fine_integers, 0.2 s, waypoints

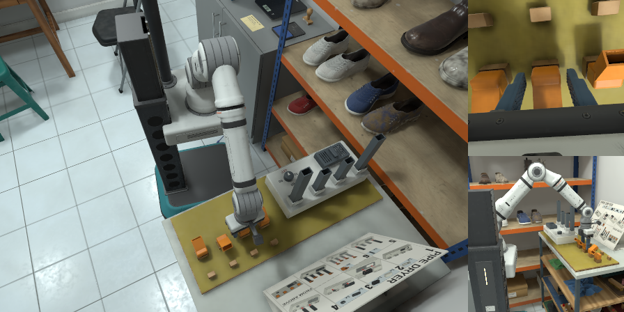R 67 -568 53, 0 -1 -100, -98 -21 0, 54. Base. Camera -71 -888 1044, 15 51 -84, 97 -26 2
6730,-56768,5255,24405,-19668,59,5437,0,0,0

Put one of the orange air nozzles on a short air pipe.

6723,-56784,5237,24467,-19718,2,1437,2,-2,-3
